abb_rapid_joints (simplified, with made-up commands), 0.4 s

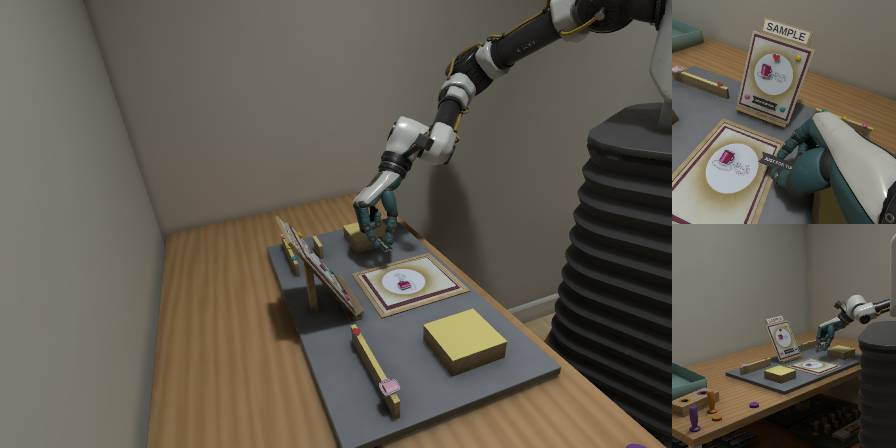R joints -29 63 114 29 -32 71, 402 -401 81, 19 37 -91, 91 -40 2, 4, tips 15 33 125, 16 60 126, 7 43 69, -10 41 61, -21 40 55. Torso joints 387. Base. Camera 917 70 484, -57 -68 -46, -73 68 -9
MoveAbsJ [-29.4,63.3,114.0,29.3,-31.7,70.7], v10, fine, tool0;
g_MoveTo 3.9;
Set_thumb [14.9,33.0,124.8];
Set_index [15.8,60.2,125.9];
Set_middle [6.7,43.5,68.9];
Set_ring [-9.7,41.1,61.0];
Set_little [-21.3,40.3,55.3];
Set_torso [387.2];
Set_base [0.0,0.0,0.0];

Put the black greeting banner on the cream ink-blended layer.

MoveAbsJ [-27.4,44.2,125.0,19.7,-47.1,62.9], v300, fine, tool0;
g_MoveTo 0.0;
Set_thumb [16.0,38.4,123.6];
Set_index [16.4,56.0,124.8];
Set_middle [6.7,43.4,68.7];
Set_ring [-9.8,41.2,61.1];
Set_little [-20.9,40.3,55.3];
Set_base [0.2,-0.1,0.0];
